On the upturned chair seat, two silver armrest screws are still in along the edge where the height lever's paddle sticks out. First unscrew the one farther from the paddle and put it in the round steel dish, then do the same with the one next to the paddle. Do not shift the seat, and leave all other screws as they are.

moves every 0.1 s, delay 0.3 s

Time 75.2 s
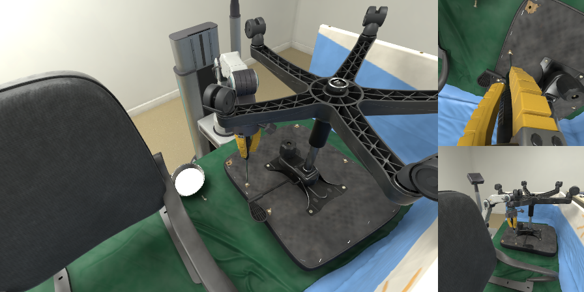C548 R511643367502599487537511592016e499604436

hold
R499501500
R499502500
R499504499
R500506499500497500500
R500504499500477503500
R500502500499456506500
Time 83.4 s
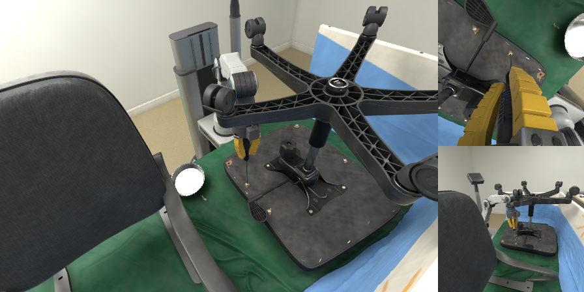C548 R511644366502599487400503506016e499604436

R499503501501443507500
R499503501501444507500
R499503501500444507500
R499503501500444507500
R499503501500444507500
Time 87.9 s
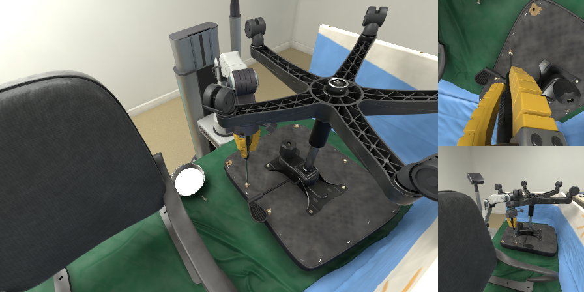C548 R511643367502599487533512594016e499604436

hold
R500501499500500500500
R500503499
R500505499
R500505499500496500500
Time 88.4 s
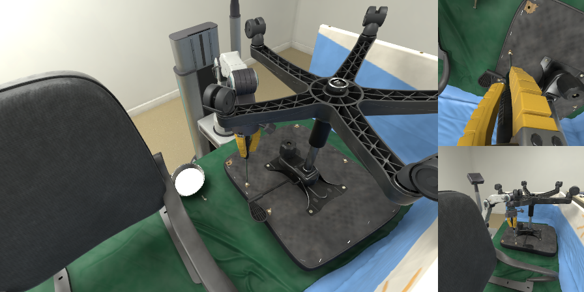C548 R511643367502599487537511592016e499604436

R500504499500477503500
R500502499499457506500
R500502499499447507500
R500502500499445507500
R500502500500444507500
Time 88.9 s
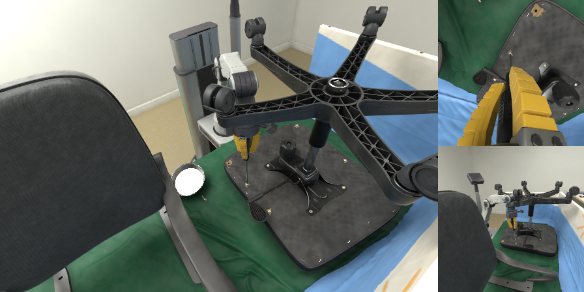C548 R511644366502599487515513598016e499604437

R500502500500444507500
R500502500500444507500
R500502500500443507500
R500503500501443507500
R500503500501444507500
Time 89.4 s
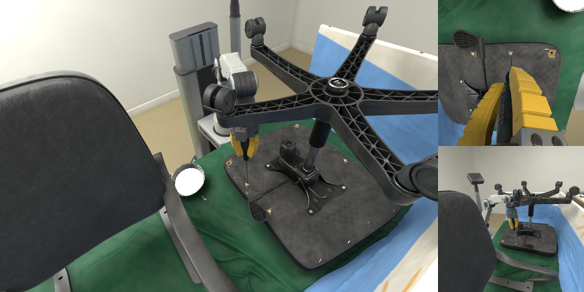C548 R511644366502599487423510563016e499604436

R500503501500444507500
R500503501500444507500
R500503501501444507500
R500503501501443507500
R499503501500443507500
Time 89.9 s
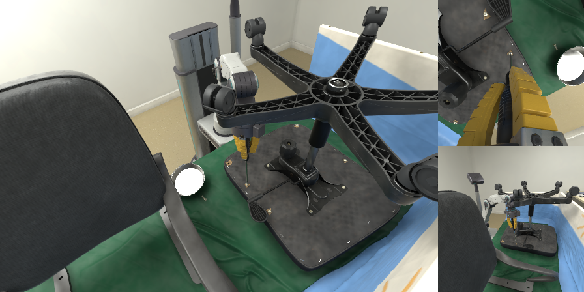C548 R511644366502599487406498466016e499604436

R499503501500444507500
R499503500500444507500
R499503500500444507500
R499503500500444507500
R499503500500444507500
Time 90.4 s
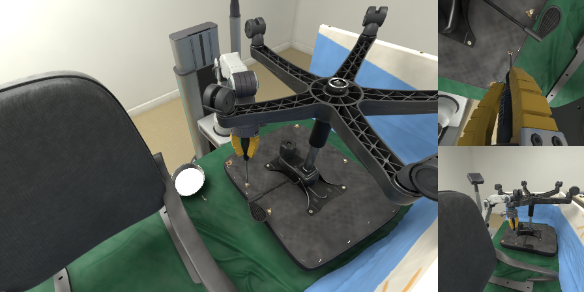C548 R511644366502599487482488402016e499604436

R499503500499444507500
R499503500499443507500
R499503500499443507500
R499503499499448507500
R499503499500467504500
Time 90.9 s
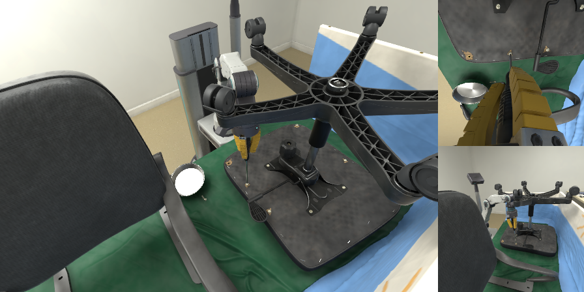C548 R511644366502599487576490436016e499604436

R499503499500487502500
hold
hold
R499499499501505499500
R499495500501513498500
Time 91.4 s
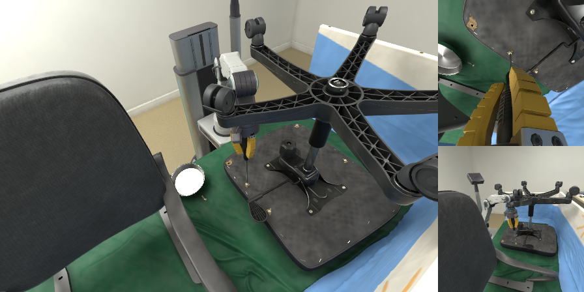C548 R511644366502599487600497491016e499604437

R499494500501530496500
R499497500502546494500
R499500500502553494500
R500500500502553494500
R500499500502553494500
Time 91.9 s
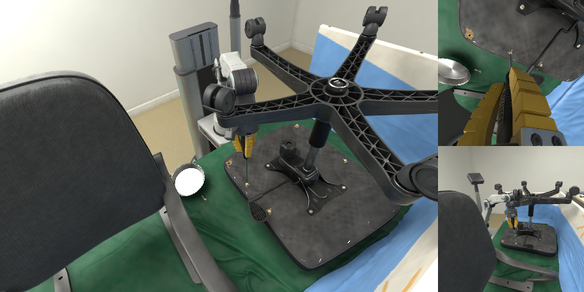C548 R511642366502599487591493460016e499604436

R500499500502554494500
R500500500502554494500
R500500500502554494500
R500500500501554494500
R500500500501554494500
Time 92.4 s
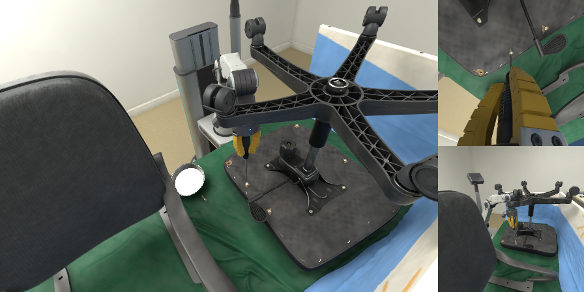C548 R510642366502599489513489402016e499605435

R500499500501554494500
R501500500502554494500
R501500500502554494500
R500500500501554494500
R500500500501554494500
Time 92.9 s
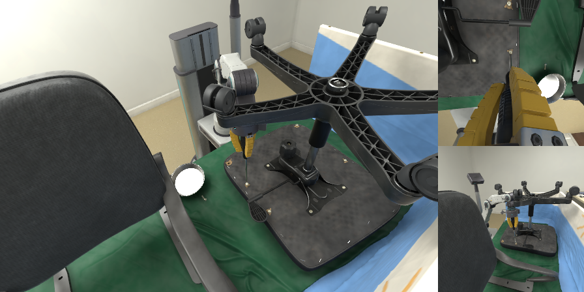C548 R510642367502599489422494437016e499605435

R500500500501554494500
R500500500501554494500
R500499500500554494500
R500499500500554493500
R500500500501554493500
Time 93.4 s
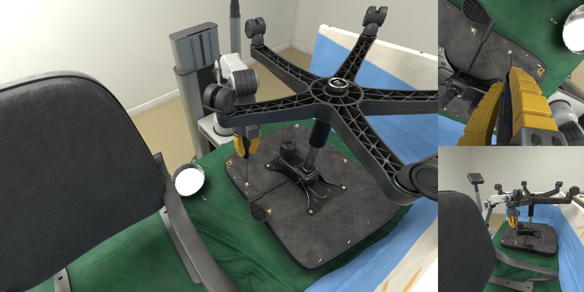C548 R511643367502599489406505533016e500605435

R500500500501554493500
R500500499501554493500
R500499500501554493500
R500500500501551493500
R499500500500532496500
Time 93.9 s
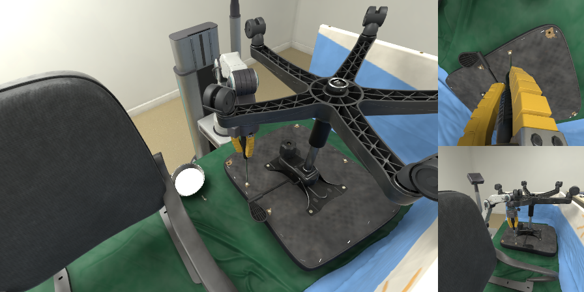C548 R511643367502599488479513597016e499604436

hold
hold
R500500500500500500500
hold
hold
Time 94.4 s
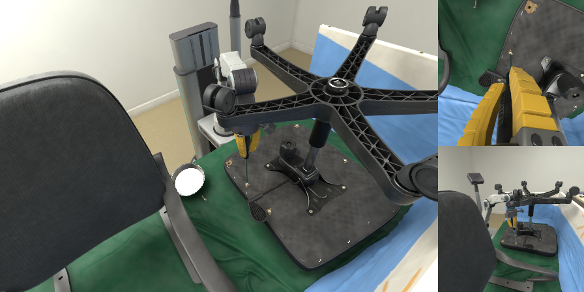C548 R511643367502599487538512592016e499604436

R500501499
R501502499
R501505500
R500506500500496501500
R500503499500477503500
R500502499500457506500
R500502499499447507500
R500502500499445507500
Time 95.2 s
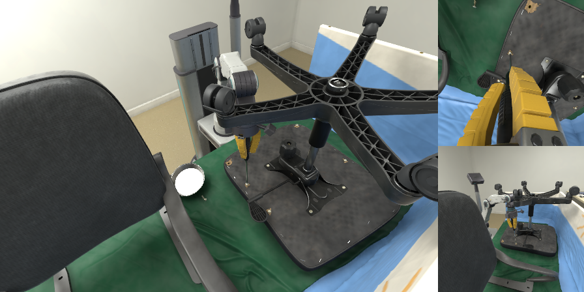C548 R511644366502599487535512593016e499604437

R500502500500444507500
R500502500500444507500
R500502500500444507500
R500502500500443507500
R501502500500443507500
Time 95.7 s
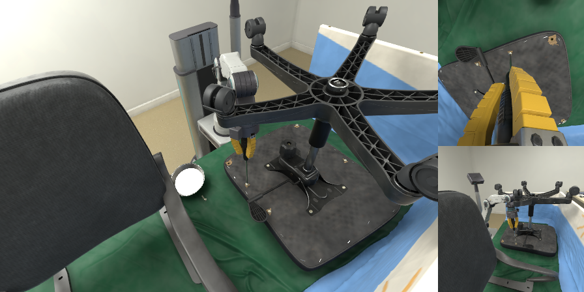C548 R511644366502599487447512584016e499604436

R501503500500444507500
R501503501501444507500
R501503501501444507500
R500503501500443507500
R500503501500443507500
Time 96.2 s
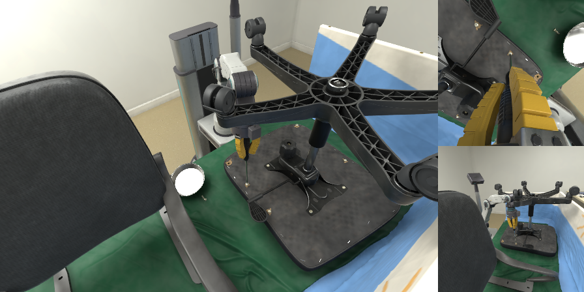C548 R511644366502599487400503506016e499604436

R500503501501444507500
R500503501501444507500
R500503501500444507500
R500503501500444507500
R500503501500443507500
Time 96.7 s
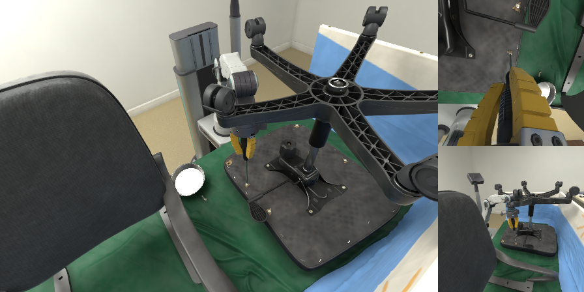C548 R511644366502599487444490418016e499604436

R500503501500443507500
R500503501500444507500
R500503500500444507500
R500503500499444508500
R499503500499447507500
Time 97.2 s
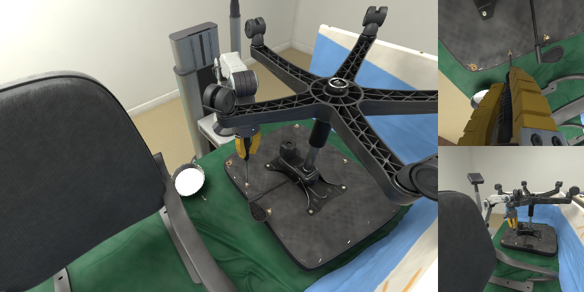C548 R511644366502599487553487416016e499604437

R499503500500466505500
hold
hold
hold
R499499500501505500500
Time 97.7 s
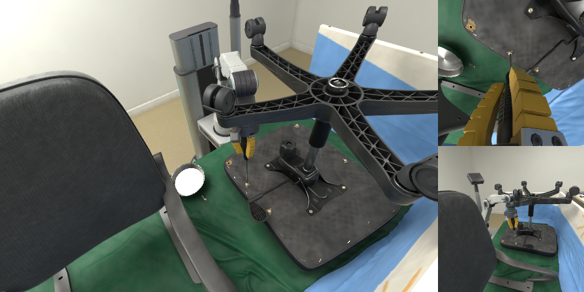C548 R511644366502599486599496489016e499604437

R499495500501513498500
R499494500502530496500
R500497500502545494500
R500500500502552494500
R500499500502554494500
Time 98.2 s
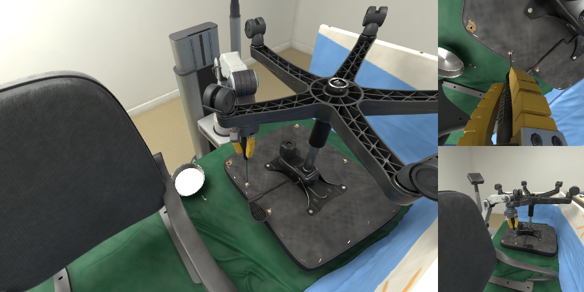C548 R511643366502599487598495482016e499604437

R500499500502554494500
R500500500502554494500
R500500500502554494500
R500500500502554494500
R500500500501554494500
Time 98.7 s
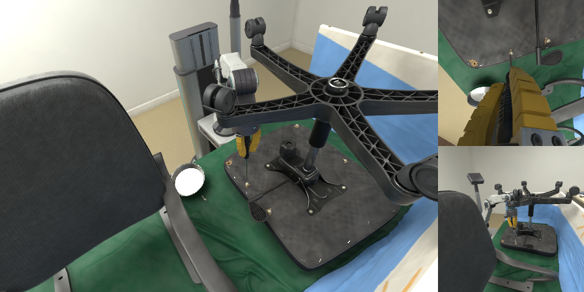C548 R511642367502599488542489410016e499605435

R500500500501554494500
R500499500501554494500
R500500500502554494500
R500500500502554494500
R500500500501554494500
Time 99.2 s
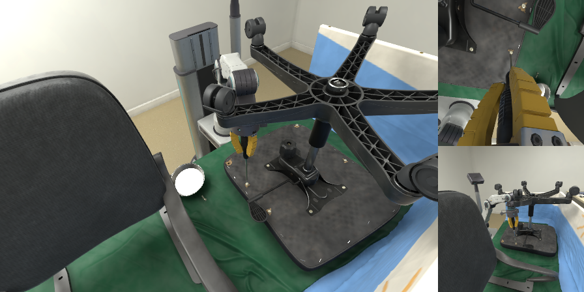C548 R511642367502599489445492417016e499605435

R500500500501554494500
R500500500501554494500
R500499500501554494500
R500499500500554494500
R500500500500554493500
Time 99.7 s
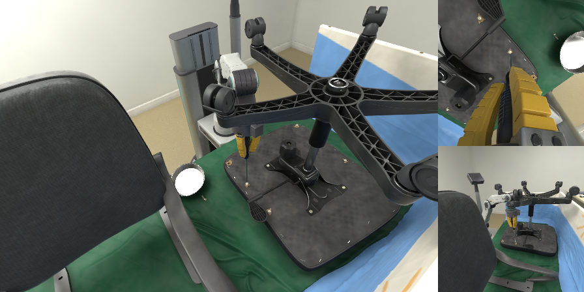C548 R511642367502599489400502503016e500605435

R500500500500554493500
R500500500501554493500
R500499499501554493500
R500500499501554493500
R500500500501550493500
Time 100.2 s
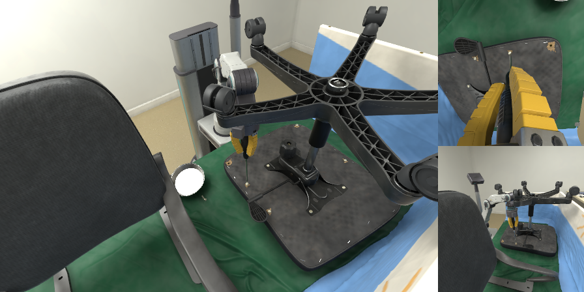C548 R511642367502599487451512586016e499604436

R500500500501531496500
R500499500500511499500
R500500500500502500500
hold
hold
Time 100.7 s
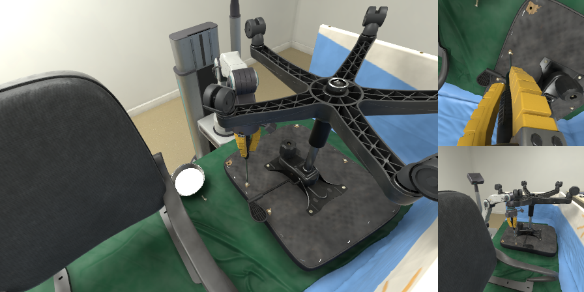C548 R511642367502599487536511593016e499604436

R499501499500500500500
R499503499
R500506499
R500506499500496500500
R500503499500477503500
R500502499499457506500
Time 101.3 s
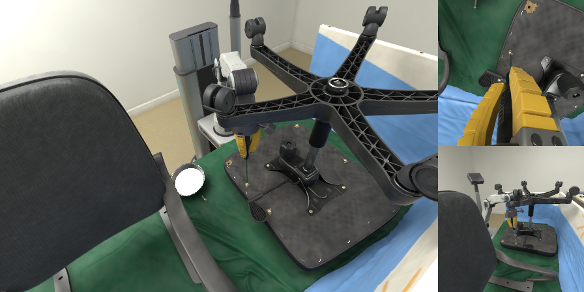C548 R511643366502599487538511592016e499604436

R500503500499447507500
R500503500499444507500
R500502499500444507500
R500503499500444507500
R500503500500444507500
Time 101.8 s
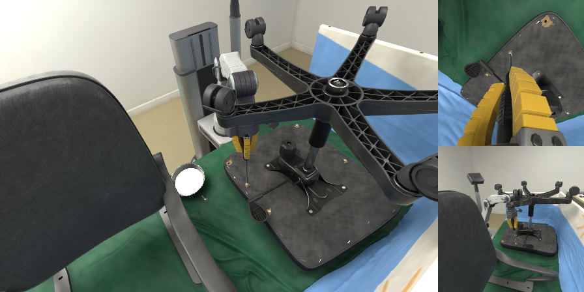C548 R511644366502599487485513598016e499604437

R500503500500444507500
R500503500501444507500
R500503500501443507500
R500503501501443507500
R500503501500444507500
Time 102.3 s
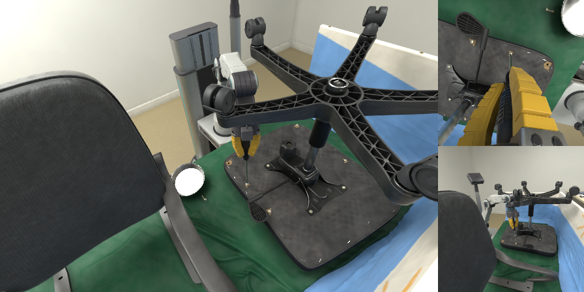C548 R511644366502599487407507537016e499604436

R500503501500444507500
R500503501501444507500
R499503501501444507500
R499503501500444507500
R499504501500443507500
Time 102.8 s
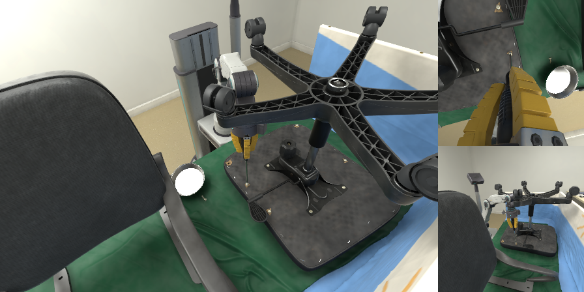C548 R511644366502599487421494439016e499604436

R499504501500443507500
R499504500500444507500
R499504500500444507500
R499504500500444508500
R499504500499444507500
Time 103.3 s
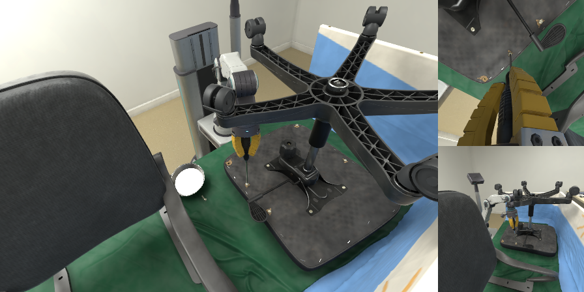C548 R511644366502599487514487402016e499604436

R499504500499444508500
R499504499499447507500
R499504499500467505500
R499504499501488502500
hold
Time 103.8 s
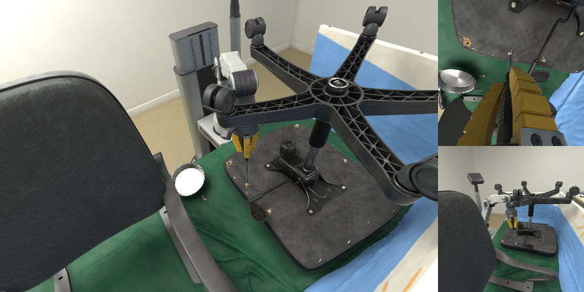C548 R511644366502599486592493462016e499604437

hold
R499499499501505500500
R499495500501513499500
R499494501501529496500
R499497500502545494500
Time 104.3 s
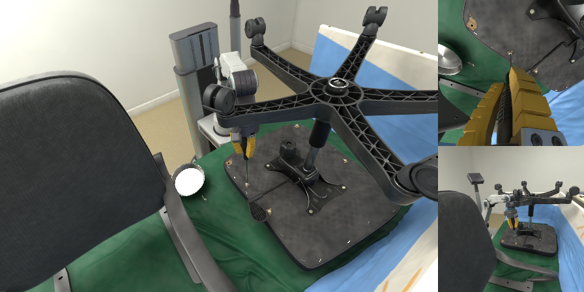C548 R511644366502599486599496490016e499604437

R500499500502553494500
R500501500502554494500
R500500500502554494500
R500500500502554494500
R500500500502554494500
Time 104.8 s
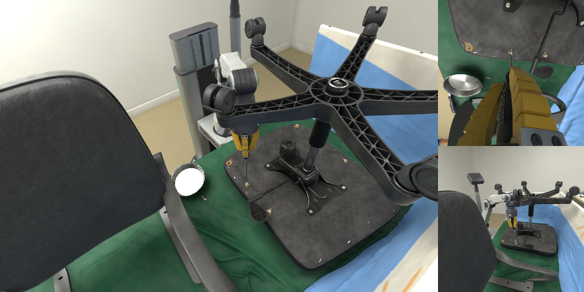C548 R510642366502599488575490434016e499605435

R500499500502554494500
R500499500501554494500
R500500500501554494500
R500500500501554494500
R500500500502554494500
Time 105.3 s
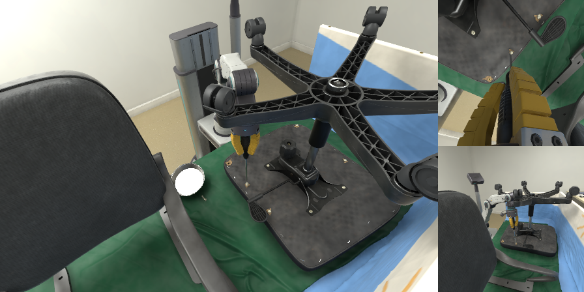C548 R511642367502599489482489402016e499605434

R500500500502554494500
R500500500501554494500
R500500500501554494500
R500499500501554494500
R500500499501554494500
